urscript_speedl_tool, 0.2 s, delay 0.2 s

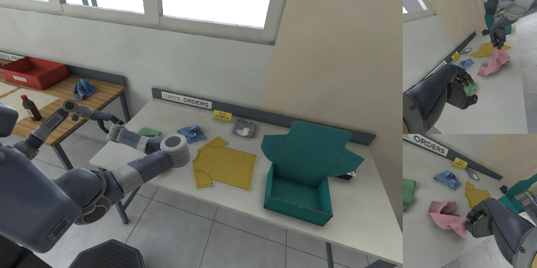R -220 767 735, 8 99 11, 86 -13 50, 0, tips 15 42 122, 21 55 124, 4 54 125, -12 51 122, -27 53 109. L -450 750 853, 36 92 -14, -90 30 -30, 31, tips 15 -24 124, 21 -70 125, 4 -69 125, -13 -70 122, -28 -72 109. Base. Camera 923, 2 66 75, 100 -4 0

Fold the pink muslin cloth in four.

speedl(in_tool([0.026, 0.021, -0.089, -0.06, 0.11, -0.36]), a=5) # right
rq_move(255) # right
set_thumb([0.000, 0.000, 0.000]) # right
set_index([0.000, 0.000, 0.000]) # right
set_middle([0.000, 0.000, 0.000]) # right
set_ring([0.000, 0.000, 0.000]) # right
set_little([0.000, 0.000, 0.000]) # right
speedl(in_tool([0.002, 0.006, -0.015, 0.12, 0.20, -0.23]), a=5) # left
rq_move(173) # left
set_thumb([0.000, 0.000, 0.000]) # left
set_index([0.000, 0.000, 0.000]) # left
set_middle([0.000, 0.000, 0.000]) # left
set_ring([0.000, 0.000, 0.000]) # left
set_little([0.000, 0.000, 0.000]) # left
set_base([0.000, 0.000, 0.00])
